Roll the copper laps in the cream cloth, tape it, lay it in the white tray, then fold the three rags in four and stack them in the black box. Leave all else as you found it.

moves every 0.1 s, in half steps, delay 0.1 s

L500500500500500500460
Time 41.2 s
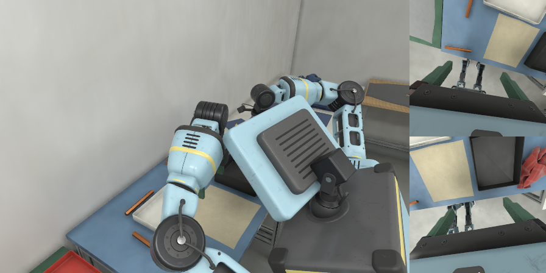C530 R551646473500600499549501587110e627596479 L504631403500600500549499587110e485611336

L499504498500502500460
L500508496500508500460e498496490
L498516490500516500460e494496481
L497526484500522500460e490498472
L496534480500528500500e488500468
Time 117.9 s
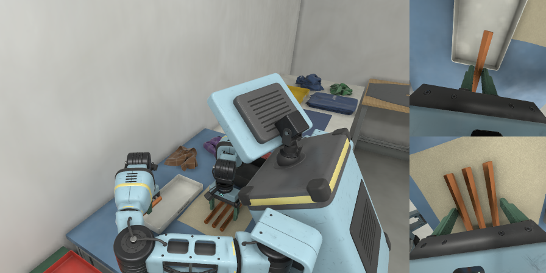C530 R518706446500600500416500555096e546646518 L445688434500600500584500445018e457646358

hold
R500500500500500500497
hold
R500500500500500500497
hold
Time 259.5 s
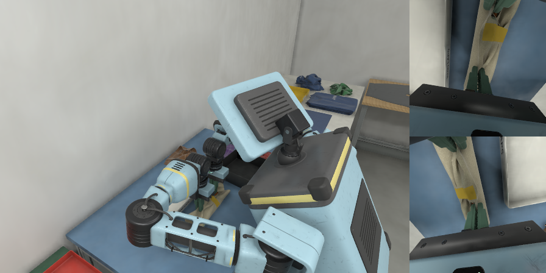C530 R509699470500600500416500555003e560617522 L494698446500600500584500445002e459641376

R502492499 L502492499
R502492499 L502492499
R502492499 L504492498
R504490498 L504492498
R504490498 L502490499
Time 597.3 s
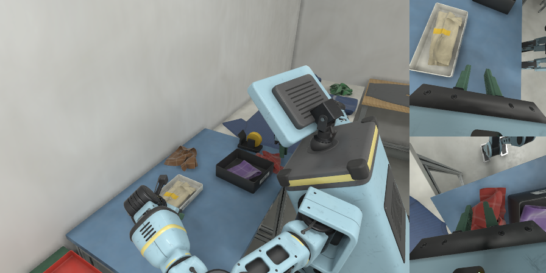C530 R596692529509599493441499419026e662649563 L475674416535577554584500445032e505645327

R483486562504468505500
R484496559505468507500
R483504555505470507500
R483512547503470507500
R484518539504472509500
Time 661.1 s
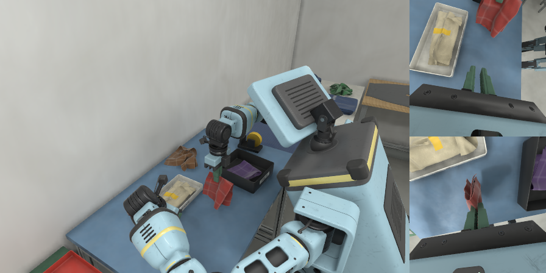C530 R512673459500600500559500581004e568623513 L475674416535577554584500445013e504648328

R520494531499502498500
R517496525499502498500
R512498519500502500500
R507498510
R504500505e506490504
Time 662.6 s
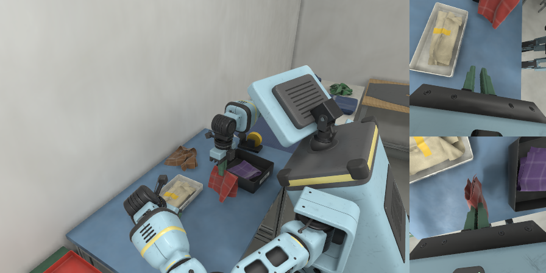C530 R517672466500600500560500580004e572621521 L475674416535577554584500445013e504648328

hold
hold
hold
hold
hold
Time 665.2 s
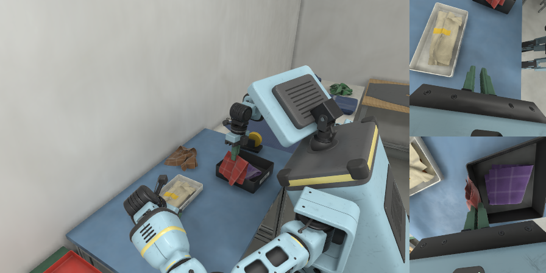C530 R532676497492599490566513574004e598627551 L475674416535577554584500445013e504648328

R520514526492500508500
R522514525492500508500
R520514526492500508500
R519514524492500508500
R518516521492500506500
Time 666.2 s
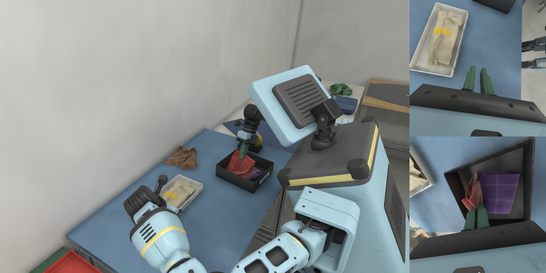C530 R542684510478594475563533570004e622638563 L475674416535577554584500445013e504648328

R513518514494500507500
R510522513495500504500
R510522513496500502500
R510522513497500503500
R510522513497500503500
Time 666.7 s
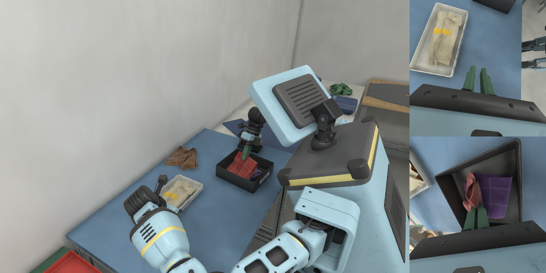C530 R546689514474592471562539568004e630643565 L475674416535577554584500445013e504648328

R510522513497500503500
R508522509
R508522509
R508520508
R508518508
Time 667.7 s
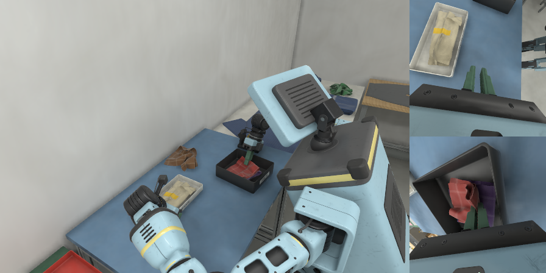C530 R550700519472591469561542567004e638648566 L475675416535577554584500445013e504648328

hold
hold
R500500500498500501515
hold
R501500502500500500500
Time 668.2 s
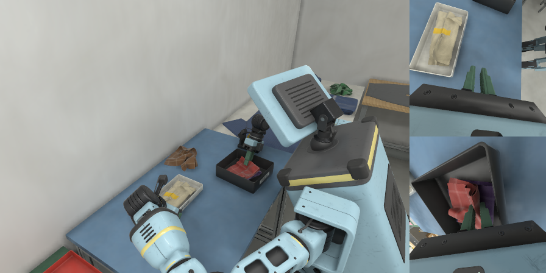C530 R550700519471590468561543567018e638648566 L475674416535577554584500445013e504648328

hold
R501496502
R503494501
R503490503
R504486505
R505482507
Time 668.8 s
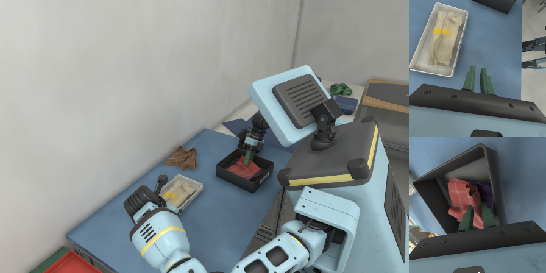C530 R551699520472591469561542567019e639648566 L475674416535577554584500445013e504648328

R505482507
R506482504
R507482506
R505480507
R502478506501500497500
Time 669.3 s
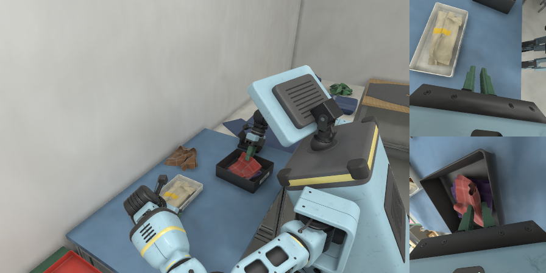C530 R552694521471591469561542567019e641646566 L475674416535577554584500445013e504648328

R499474503507498495500
R491470499511496491500
R485464496514496487500
R482460493515496485500e442460492 Le500502500
R482460493517494484500
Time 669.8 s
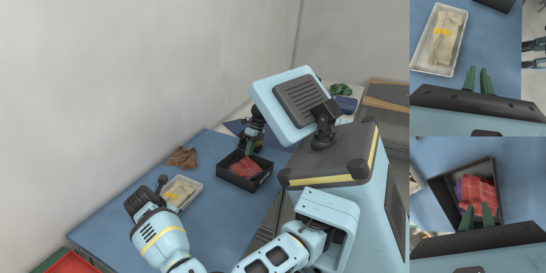C530 R551686522478594475562533571019e635642565 L475674416535577554584500445013e504648328

R482462493518494486500
R484468494514496487500
R488476497511496491500
R493486499507498495500
hold
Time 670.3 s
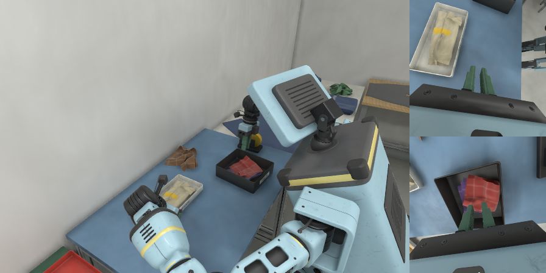C530 R547676520490599488561515578019e621632562 L475674416535577554584500445013e504648328

hold
R500500500
hold
R498504496
R495514489503502497500
R493524479504506494500
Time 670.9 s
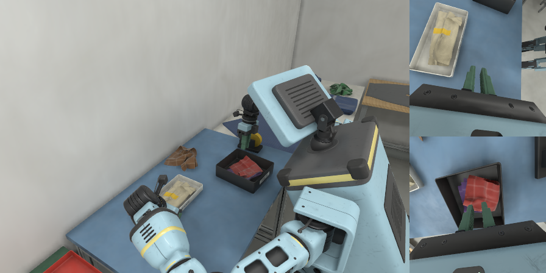C530 R546676520491599489561514578019e620632561 L475674416535577554584500445013e504648328

R490534472506508493500
R488540466508508494500
R487540464508510494500
R488538466508510492500
R489538470506508493500e460500482
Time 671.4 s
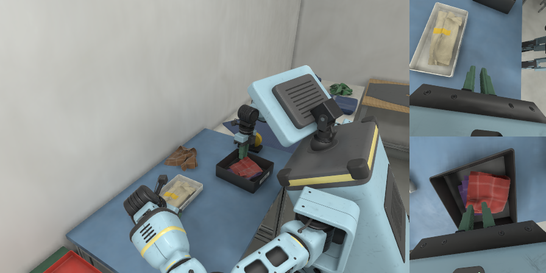C530 R544685512496600496568505574019e610633558 L475674416535577554584500445013e504648328

R492538475505508496500
R496532485
R499532492500504500500
R499530494500504500500
R499528494
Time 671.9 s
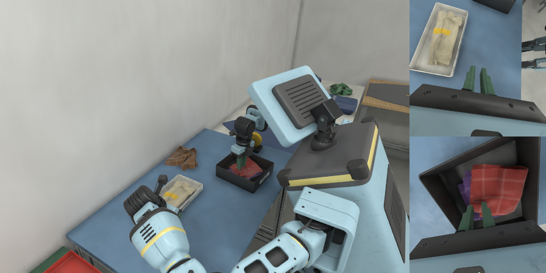C530 R542695507500600500572500569019e603635555 L475674416535577554584500445013e504648328

R500524496500502500500
R503518497
R503514497
R504510494
R506506489
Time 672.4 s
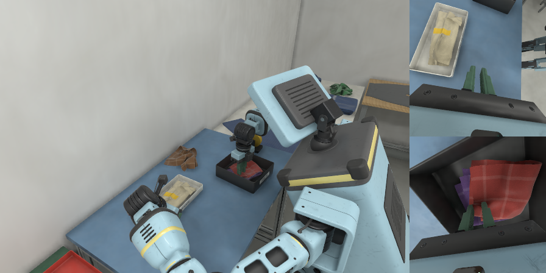C530 R542701505500600500573500568019e602638555 L475674416535577554584500445013e504648328

R509502485
R512502486
R512502486
R511500484
R509500485
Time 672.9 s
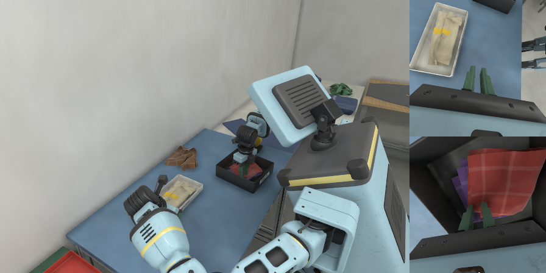C530 R545702502500600500573500568019e601639555 L475674416535577554584500445013e504648328

R507500491
R504500494
hold
hold
hold
R500498500500500500507
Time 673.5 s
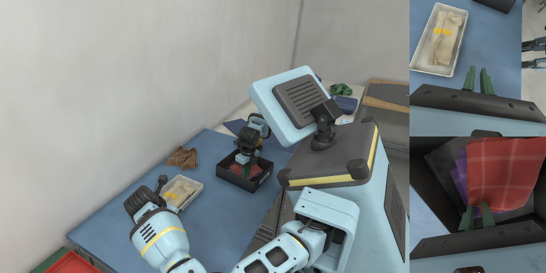C530 R546702499500600500573500568019e601639555 L475674416535577554584500445013e504648328

R500494500e499486498
R500486500e502484499
R502478499
R499468503500496500500
R498460505500494500500
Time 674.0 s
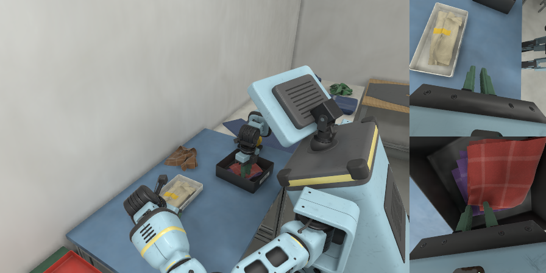C530 R546699499500600500573500568026e601636555 L475674416535577554584500445013e504648328

R496452506500492500500
R495448509500490500500
R490446511502488499500
R487450514501486497500
R480458519503480497500
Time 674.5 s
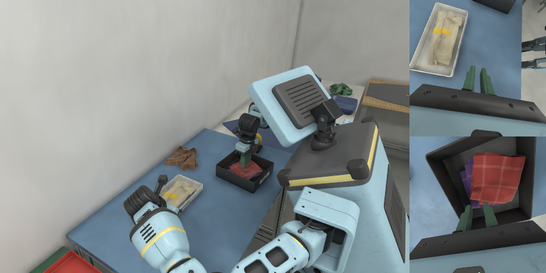C530 R545686501500600500567500574026e602631554 L475674416535577554584500445013e504648328

R474466524507474497500
R469472529509470496500e483482486
R465474530509468496500e479482483
R463476531509468496500e479486483
R463482531511470495500
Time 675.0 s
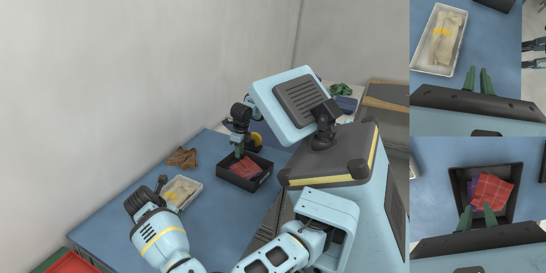C530 R537676508503600506547493588026e599626551 L475674416535577554584500445013e504648328

R465488530512470497500
R464494528515472500500
R464498528515472500500
R464498527515472500500
R464500527517472499500
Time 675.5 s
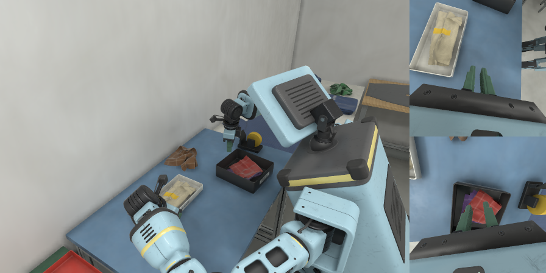C530 R527673516502598519520481596026e593625546 L475674416535577554584500445013e504648328

R464500527517470499500
R464500527516470502500e488492488
R462500527516472502500
R462498527515472500500
R461500526515472500500
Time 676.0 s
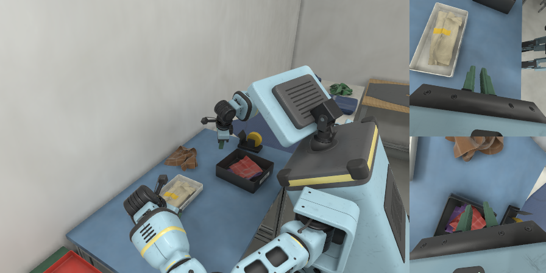C530 R517673523495594533494467594026e588624542 L475674416535577554584500445013e504648328

R461502526516472502500
R462502527517472504500
R462506527516472506500
R461510526516470506500
R461510526515472509500e502504504
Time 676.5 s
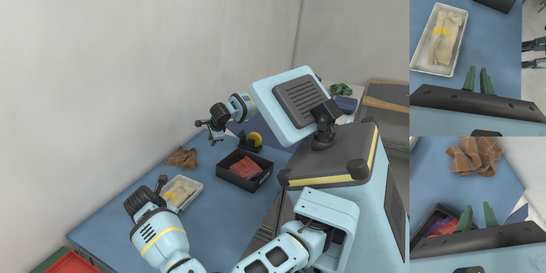C530 R506673531483588543470453583026e586625540 L475674416535577554584500445013e504648328

R459510526515472509500e504504505
R459510526515472509500e505508507
R461512526515472509500e506510508
R463510525513472510500
R465510524513474510500
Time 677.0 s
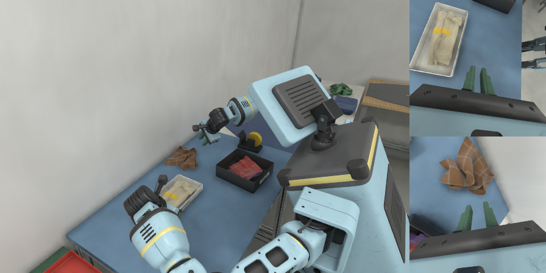C530 R495676538464580548454440565026e586627541 L475674416535577554584500445013e504648328

R473508518509482507500
R482504510506488504500
R491502504503494503500
R498502501
hold
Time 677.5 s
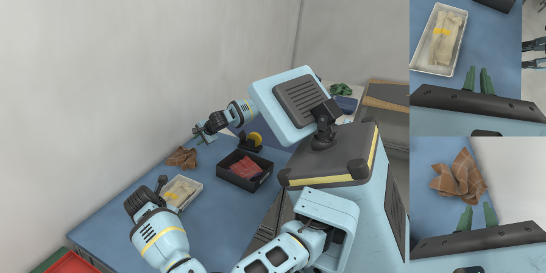C530 R488678541453574547447433553026e587630543 L475674416535577554584500445013e504648328

hold
R494506501500504500500
R487512501503508501500
R477524501503512503500
R469530505503516503500
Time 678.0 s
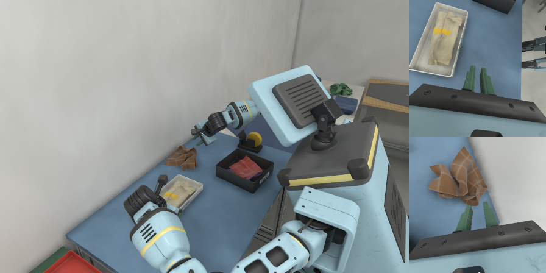C530 R487680541454574549449432554026e585631542 L475674416535577554584500445013e504648328

R467536505503518503500
R471534508503516503500
R475532513503510501500
R481526517503506501500
R487524516
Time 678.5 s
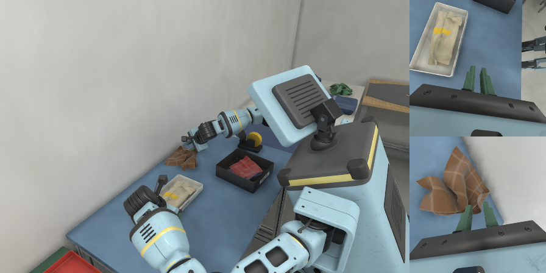C530 R479688543459571557459430558026e575638533 L475675416535577554584500445013e504648328

R489520516
R493516514
R493510509
hold
hold
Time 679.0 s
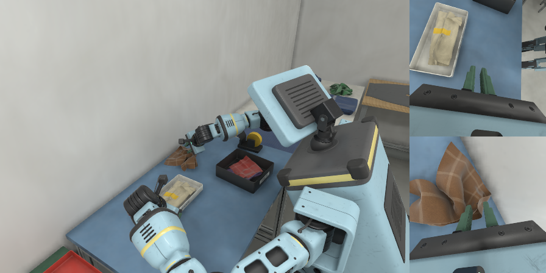C530 R476693547460571558460429558026e573642531 L475674416535577554584500445013e504648328

hold
R499502503
R498504505
R497510508
R494514511
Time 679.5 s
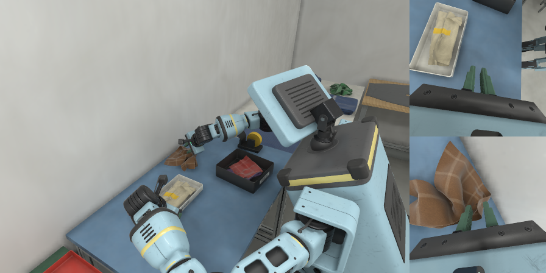C530 R476694548460571558460429558026e573642531 L475674416535577554584500445013e504648328

R492514512
R492514512
R495514513
R495514513
R495510509
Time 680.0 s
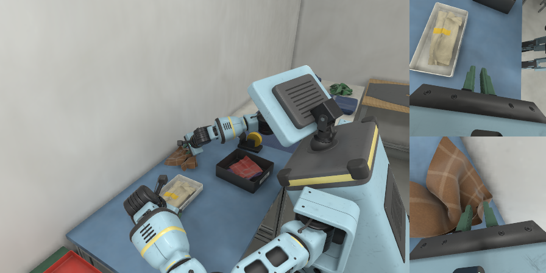C530 R474698551460571558459429558026e572646530 L475674416535577554584500445013e504648328

R496506506
R499504503
R500502500
hold
hold
R497500503
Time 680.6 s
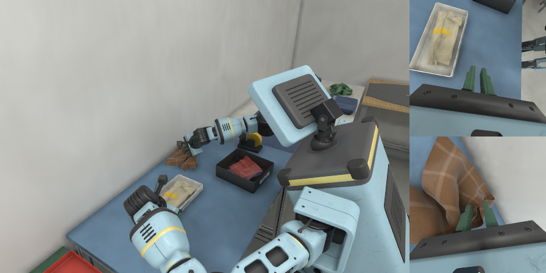C530 R473699552460571558460429558026e572647529 L475674416535577554584500445013e504648328

R495500504
R492502506
R489502509
R490502511
R490502511
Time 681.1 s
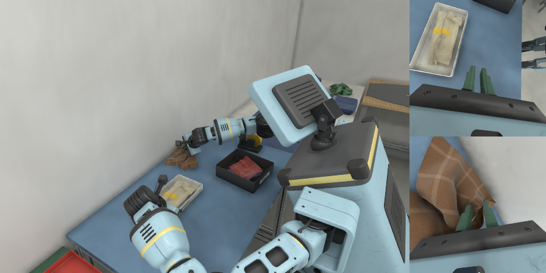C530 R471699554460571558459429558026e570648527 L475674416535577554584500445013e504648328

R491502508
R493504509
R495506509
R494508507
R493506505
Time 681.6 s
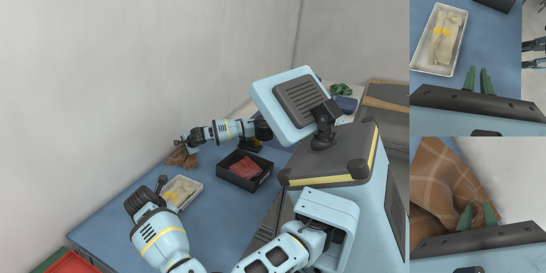C530 R469701557460571558459429558026e568650523 L475674416535577554584500445013e504648328

R495502504
R499500503
hold
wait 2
R499498498
R503494497
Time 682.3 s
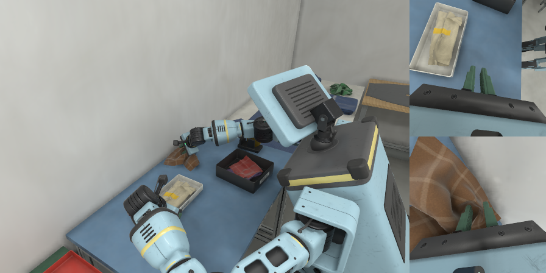C530 R469701557460571558460429558026e567652522 L475674416535577554584500445013e504648328

R506490493
R508486492e508480514
R506482489
R508480488
R510476487
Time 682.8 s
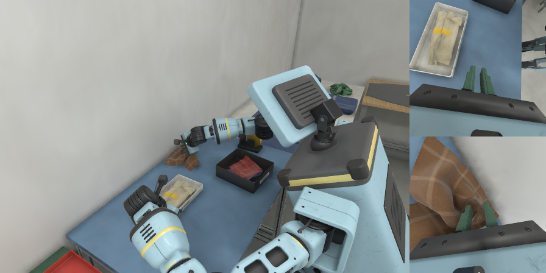C530 R470698556460571558460429558026e569648524 L475675416535577554584500445013e504648328

R512470488
R513464486
R514464487498500501500
R514466492494504502500
R514474496491506504500
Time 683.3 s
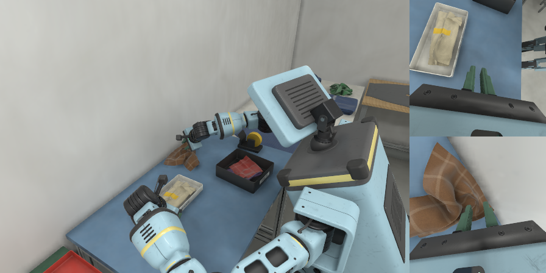C530 R473690552459571558460429558026e572642529 L475674416535577554584500445013e504648328

R512484503486512508500
R511490510481516512500
R512494512477518512500e516494517
R512496512475518513500e516492517
R510494513476518515500e515500520
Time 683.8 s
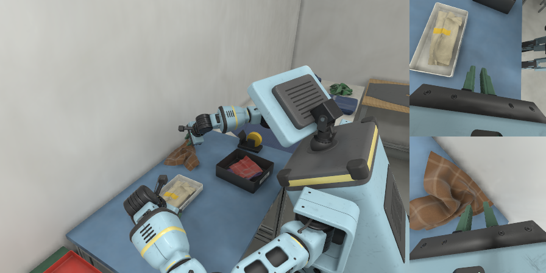C530 R477685553460576552473436572026e576639534 L475675416535577554584500445013e504648328

R509496511478518514500e517504519
R512496512477518512500
R510492513476518515500
R511496515476518515500
R510494513478518514500
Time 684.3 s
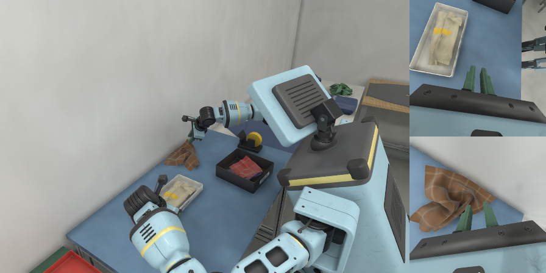C530 R480684557458581541495453588026e580639539 L475674416535577554584500445013e504648328

R509492511477518512500
R510494513475518513500
R510494513478518514500
R510494513478518514500
R510494513478518514500
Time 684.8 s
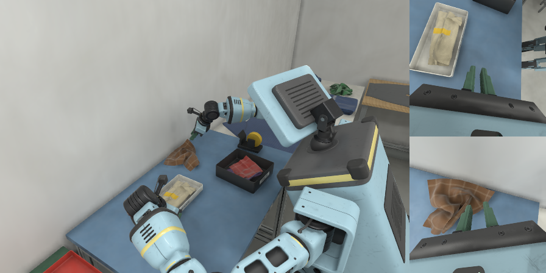C530 R482682560453583530516474595026e586641544 L475674416535577554584500445013e504648328

R510496513476518515500e521504519
R507498512476518515500e521506517
R504500515478518514500e514508513
R505504517477518512500
R505504517476518515500
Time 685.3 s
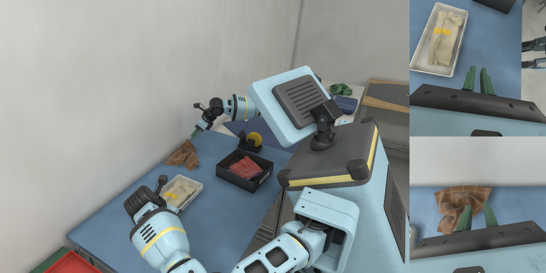C530 R484682564447582521534499594026e591643549 L475674416535577554584500445013e504648328

R505506517476518515500
R504502515478518514500
R504504515478518514500
R505504517478516514500
R505504517478516514500
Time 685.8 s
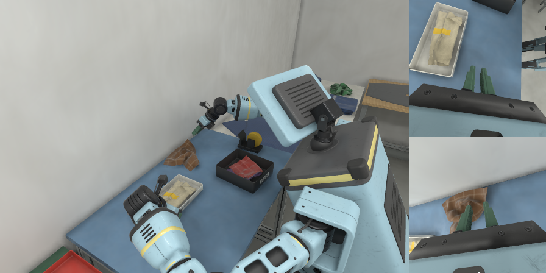C530 R486683568439578512548524584026e596647553 L475674416535577554584500445013e504648328

R505504517476518515500
R504504515476518515500
R503502518477518512500
R503502516477518512500
R503502518476518515500e519510509
